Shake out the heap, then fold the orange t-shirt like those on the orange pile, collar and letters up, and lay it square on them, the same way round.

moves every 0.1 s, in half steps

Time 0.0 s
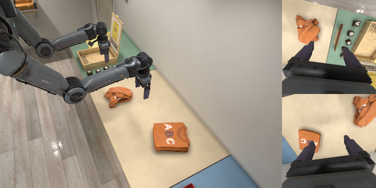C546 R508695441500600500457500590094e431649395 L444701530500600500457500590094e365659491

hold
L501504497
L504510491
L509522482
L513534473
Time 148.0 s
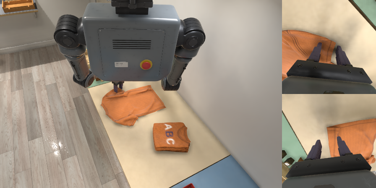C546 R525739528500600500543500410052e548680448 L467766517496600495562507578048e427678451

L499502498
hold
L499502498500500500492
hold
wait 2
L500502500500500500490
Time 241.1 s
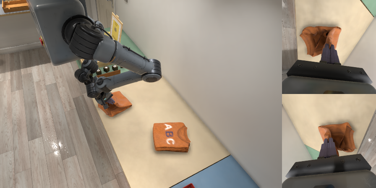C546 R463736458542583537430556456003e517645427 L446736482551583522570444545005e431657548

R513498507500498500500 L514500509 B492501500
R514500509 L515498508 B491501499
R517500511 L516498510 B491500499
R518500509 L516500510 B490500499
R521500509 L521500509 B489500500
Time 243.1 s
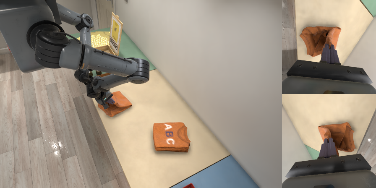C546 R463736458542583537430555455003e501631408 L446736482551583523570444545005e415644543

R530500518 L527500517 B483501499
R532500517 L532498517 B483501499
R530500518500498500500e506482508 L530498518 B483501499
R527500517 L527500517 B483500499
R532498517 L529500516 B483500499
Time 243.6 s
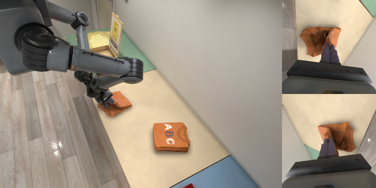C546 R463736459542583537430555455003e494627404 L446736482551583523570444545005e409639540

R530500514 L530500514 B483501499
R529500516 L529500516500498500500 B483501499
R531498520 L528500519 B483501499
R531500516 L529500516e512484501 B483501499
R529500516e503486510 L529498516e513482500 B483500499
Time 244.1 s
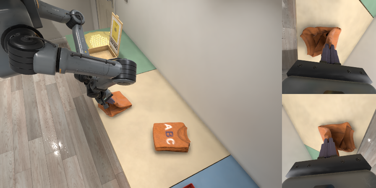C546 R463736458542583537430555455003e486625398 L446736482551583523570444545005e403636536

R527500517e503488510 L529500516 B484500499
R529500516 L528500515 B484501499
R529498516 L527498517 B484501499
R526498516500498500500 L527500517 B484501499
R525500514 L527500513 B485500499
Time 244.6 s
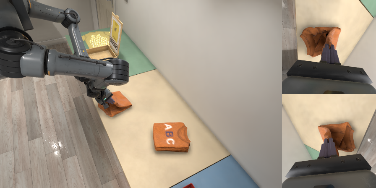C546 R463736459542583537430555455003e479622395 L446736482551583523570444545005e398633532

R525500514 L525500514 B485500499
R526500516 L526500516 B485501499
R524500517e500492509 L524500515500498500500e508490498 B486501499
R524500515 L523498513 B486501499
R524498512 L524498512 B487500499
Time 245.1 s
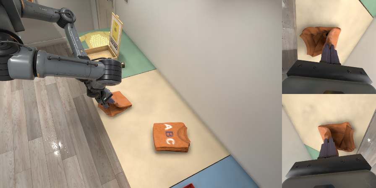C546 R463736459542583537430555455003e472621392 L446736482551583523569444545005e393630528

R522500511 L520500512 B487500500
R523500513 L522500511 B487500500
R522500511 L522500511 B488501499
R519500510 L520500512 B489501499
R520498512 L518498513 B490500499
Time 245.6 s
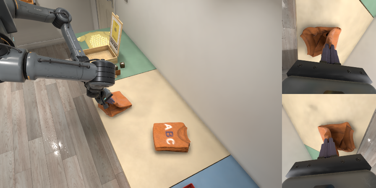C546 R463736459542583537430555455003e466620389 L446736482551583523570444545005e388629525

R517500511 L517500511 B490500500
R515500508e500494509 L515500508 B490501500
R514500509502498499500 L514500509 B491501499
R514500509 L514500509e507492496 B492500499
R514500506500500500500 L514500506 B493500500
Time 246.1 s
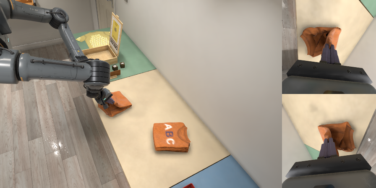C546 R463736458542583538430556455003e461619388 L446736482551583523570444545005e384628522

R513500507 L512500505 B493500500
R508500507 L508500507 B494500500
R509500504 L509498504 B495500499
R511498503 L509498504 B496500499
R507498505 L507500505 B496500500
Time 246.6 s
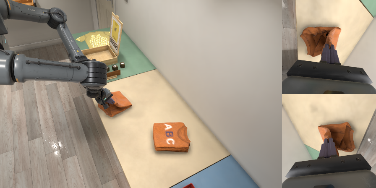C546 R463736458542583537430555455003e458619387 L446736482551583523570444545005e382627520

R505500504 L505500502 B497500500
L504500503 B498500500
R503500501 B498501500
L501500502
L500500500
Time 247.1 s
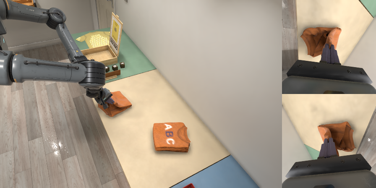C546 R462736459542583537430555455003e457619386 L445736482551583523570444545005e381627520

hold
hold
hold
Le495506503
Le472528515
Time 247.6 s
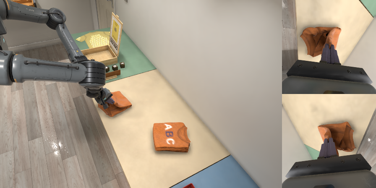C546 R463736459542583537430556455003e457619386 L446736482552583523570444545005e381628520

Le449550522
L498502501e440560520
Le439560514
Le438558507
Le441554499
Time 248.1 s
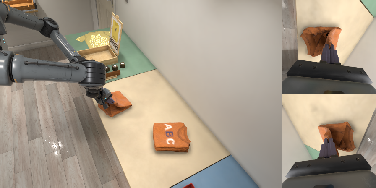C546 R462736459542583537430555455003e457619386 L446736482551583523570445545005e365643524

Le443552494
Le444550488
Le446548483
Le448546478
Le451544471
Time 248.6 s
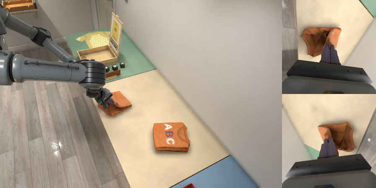C546 R462736459542583537430555455003e457619386 L446736482551583523570445545005e350657519

Le454542468
L502498499e458540463
Le461538460
Le463536454
Le466532448
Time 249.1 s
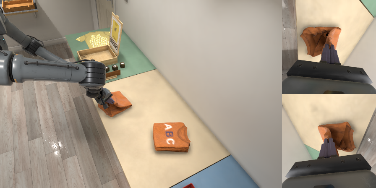C546 R462736459542583537430555455003e457619386 L446736482551583522570445545005e339669508

L500500500e472524456
Le486512478
hold
L501498502
hold
hold
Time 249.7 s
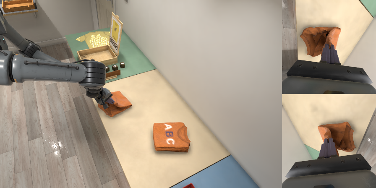C546 R462736459542583537430556455003e457619386 L446736482551583523570444545005e335672502

hold
hold
Re501516479
R498500501e497542452
Re493554436
Re487556437
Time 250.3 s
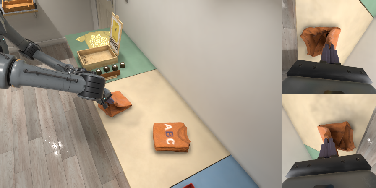C546 R462736459542583537430555455003e456627378 L446736482551583523570444545005e335672502

Re482556439
Re477554447
Re471554450
Re467554454
Re463554459
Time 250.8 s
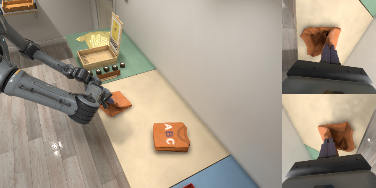C546 R462736459541583537430555455003e449642364 L446736482551583523570444545005e335672502

R500500500e460552462
Re457550469
Re453550470
Re449550477
Re447548480
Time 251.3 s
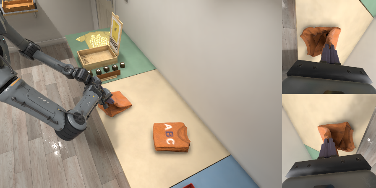C546 R462736459541583537430555455003e437656355 L446736482551583523570444545005e335672502

Re442544485
Re441542490
Re439542496
Re436540499
Re435536505
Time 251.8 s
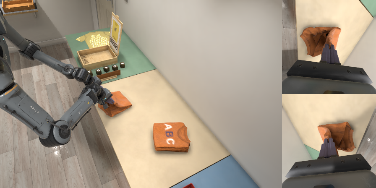C546 R462736459541583537430555455003e420668353 L446736482551583523570444545005e335672502

Re438532507
R502500499
L500500500
hold
hold
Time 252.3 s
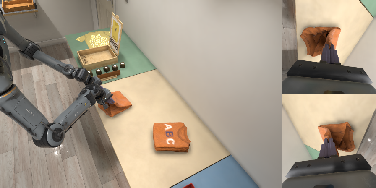C546 R463736459542583537430556455003e412672353 L446736482551583523570444545005e335672502

hold
hold
hold
R498504501 L497504499502500499500
R497510499501498497500 L496510497503498496500
R495518496503496494500 L493518495503496494500
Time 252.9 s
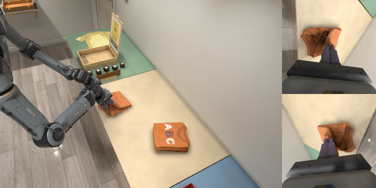C546 R462738458543582538431557455003e412672353 L445738482553581524568442545005e335672503

R495524494506494490500e495500487 L491524491505496493500
R491532496508494489500 L486532491506494490500
R490538494510494488500 L485536492508494489500
R489538492509496486500 L485538492510496488500
R489538492509500486500 L488538490509498486500
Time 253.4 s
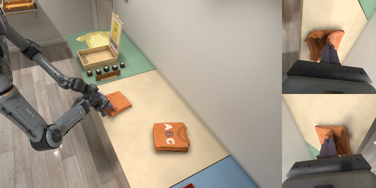C546 R460747457549574546440567457003e411672351 L442747479559574532560433543005e337672501

R488538495508500489500 L486538491507500487500
R490538494508500489500 L487538493508500489500
R493534495507500492500 L490536494507500492500
R494530497503500494500 L491530496504500495500
R495522498 L495520498
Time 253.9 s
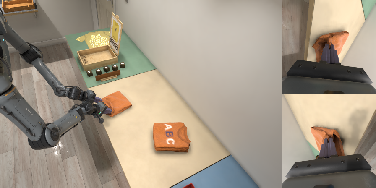C546 R458756455555567550446574460003e407674353 L439756478565567536555426539005e339674495

R497514499 L497514499502500499500
hold
R500502500502500499500
hold
hold
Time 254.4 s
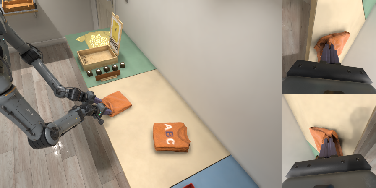C546 R457758455555566551446574461003e406674354 L439758478565567536555426539005e339674494

R497500499 L498500501
R494500497500502500500 L495500498500502500500
R487500493500504500500 L489502497500504500500
R480500492500504500500 L486502494500504500500
R477500491500506500500 L481500494499504498500
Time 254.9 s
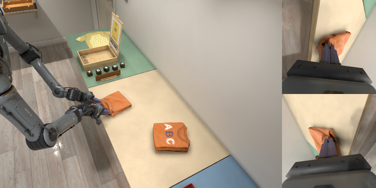C546 R454758454556567549445574462003e405675353 L436758477566567534555426537005e338674495

R477500490500506500500 L478500493499506498500
R475500491500506500500 L479502495500508500500
R474500489500506500500 L480500492500508500500
R476500488500508500500 L480500492500506500500
R474502489499508498500 L480500492500506500500
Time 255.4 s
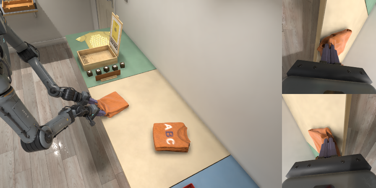C546 R447758451559567545442574466003e400676351 L430758475568567530557426534005e333674499

R475500491499506498500 L478500493500506500500
R475500491500506500500 L478500493500506500500
R474500489500506500500 L480502492500506500500
R474500489500506500500 L481500494500506500500
R477500491500506500500 L482500496500506500500
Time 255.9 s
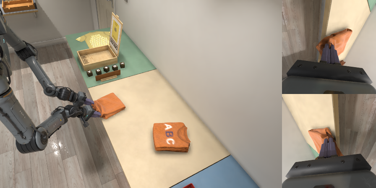C546 R440758448561567542440574469003e395677351 L425758473570567526559426531005e329673502

R480502492502506499500 L486500494500506500500
R486500494 L488500495
R491500496500502500500
L499500498500500500495
hold
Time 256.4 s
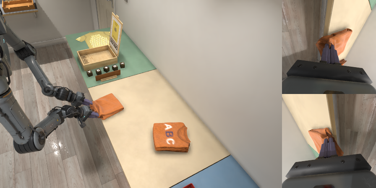C546 R437758447563567540440574471003e393677351 L423758472570567524560426529005e327673503

L500500500
hold
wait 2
R502496499 L500496500
R504490500500498500500 L500492500
R509482500501496497500 L503486501502496499500
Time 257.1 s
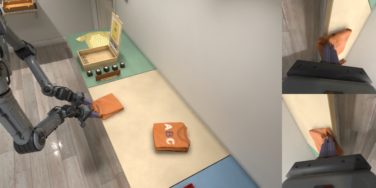C546 R438757447562567541440574470003e393677350 L423757472570567524560426529004e327673503

R513478500501494497500 L503482501501494497500
R514478502501492497500 L503482501501492497500
R516482501503492496500 L504486503503492496500
R514490502503494496500 L504490500503492496500
R516498501501496497500 L504498500501494497500
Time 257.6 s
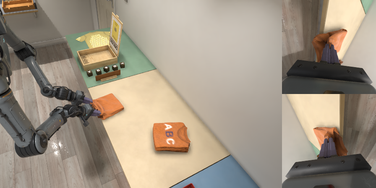C546 R441752447562564546444576468003e397676346 L424753472570564530556424532004e328674501

R513508504 L505506502
R513516502 L505512502
R510522502 L503516501
R507524501 L502518499
R505520502 L502516499
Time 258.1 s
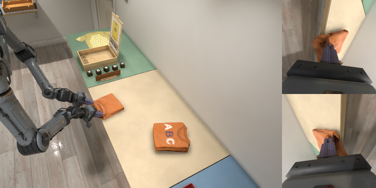C546 R444757448561564546445577467003e398676348 L425756472570564531555423533004e329674498

R504514500 L502510499
L500504500
R500502500
hold
hold
L500500500500500500510
L500500500500500500508
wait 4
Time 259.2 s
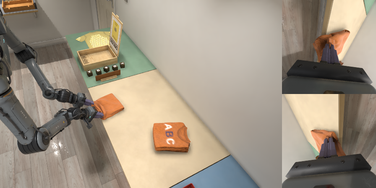C546 R445758448561564546445577467003e398676350 L425758472570564531555424533004e329675498

hold
hold
L500500500500500500510
hold
hold
hold
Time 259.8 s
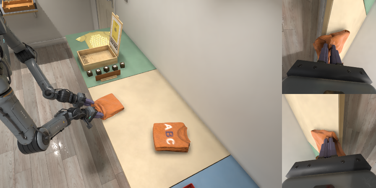C546 R445759448561564546445577467003e398676350 L425758472570564531555424533020e329675498

hold
hold
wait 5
L496494497
L489488497500500500503
L478480493e493496513
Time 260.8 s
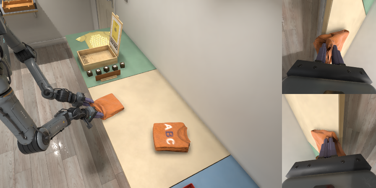C546 R445758448561564546445577467003e398676350 L423756472570564531555424533022e329674498

L470476486502498499528
L464486478507498492500
L457500470511498483539
L464508474513498477500
L475512479513498477521
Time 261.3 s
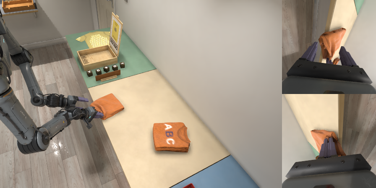C546 R445759448561564546445577467003e398676350 L414754465577552537544415527079e325676492

L489522488515496476500
L498532492515496476509
L502534495511498483500
L502530499509498486500
L499528503509500491500
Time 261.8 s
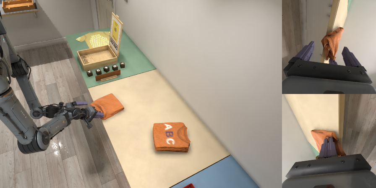C546 R445758448561564546445577467003e398676350 L413762464584533543528406518092e330679468

L497518499
L498506501e512498489
Le512500510
Le512500514
Le511500517
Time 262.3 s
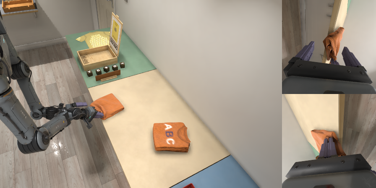C546 R445758448561564546445577467003e397676350 L413764464584532543527405516092e334677462

Le511502517
Le513500516
Le515500519
L498504501e513500511
L498512501501500497500e501498477
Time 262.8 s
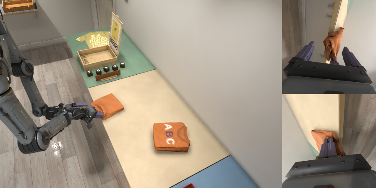C546 R445758448561564546445577467003e398676350 L413764464584532543527405516092e337677466

L502512499502500495500e494496449
hold
hold
hold
hold
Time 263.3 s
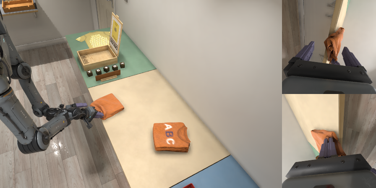C546 R445758448561564546445577467003e398676350 L413765464585529544525404516092e336677460

hold
hold
hold
R500498500e508502494 L500506500e499506494
Re511508490 L500512500e499512494
Re505514488 L500516500e499516498
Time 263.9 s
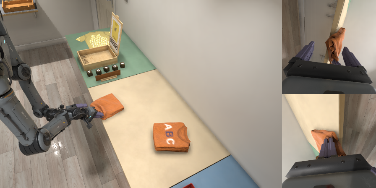C546 R445758448561564546445577467003e399677349 L413767464585529544525404516092e336678459

Re502518487 L500520500e500520500
Re503522485 L498524501e500526500
Re505524484 L499528498e501530502
Re507528483 L500532500e503532501
Re507530483 L501536502e502536499
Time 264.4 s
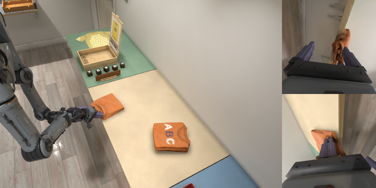C546 R445758448561564546445577467003e400683345 L413775464585529544525404516092e335685459

Re507534483 L500540500e502538499
Re507534483 L501542497e501540497
Re505534484 L502542499e500540496
Re506534486 L500542500e498540492
Re507534487 L498542501e498540492
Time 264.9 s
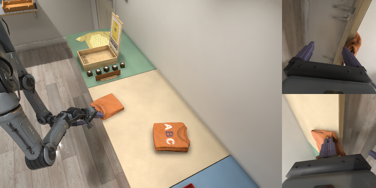C546 R445758448561564546445577467003e402693341 L413787464585529544525404516092e335696458

Re507534487 L500542500e499540494
Re505536488 L500542500e501540497
Re506536490 L500540500e502540504
Re507536492 L501538502e503540510
Re507536492 L501534502e506542515
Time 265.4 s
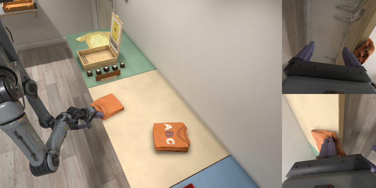C546 R445758448561564546445576467003e404702339 L413798464585529544525404516092e335707458

Re504532495 L500530500e503536510
Re503524496 L500526500e501526502
Re503518496 L500520500e502520499
R501502502e503514496 L500516500e502516499
Re501512497 L500512500e502510499
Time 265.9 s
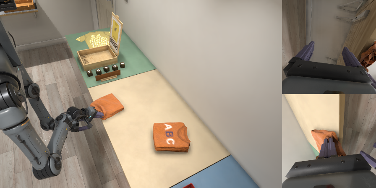C546 R445758448561564546445577467003e405709338 L413804464585529544525404516092e336715459

R500502500 L500506500e502506499
Le502502499
Le499500498
Le499500498
Le502502499
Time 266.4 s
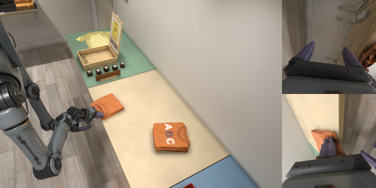C546 R445758448561564546445577467003e405710338 L413804464585529544525404516092e336715459

R500500500 Le502500499
Le502500499
Le502500499
L500496500
L498486501501502497500
